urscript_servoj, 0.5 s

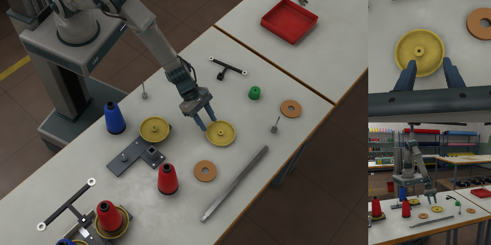R joints 22 48 19 112 -144 25 -38, 658 -89 57, 62 -16 -77, -25 -97 0, 44. Torso joints 537. Base. Camera 911 -770 1264, -23 46 -86, 89 46 0
servoj([0.3905, 0.8460, 0.3385, 1.9632, -2.5180, 0.4334, -0.6703])
rq_move(154)
set_torso([0.537])
set_base([0.000, 0.000, 0.0000])

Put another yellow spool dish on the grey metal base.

servoj([0.3416, 0.9203, 0.3200, 1.8500, -2.5114, 0.4031, -0.7080])
set_base([0.000, 0.000, -0.0001])
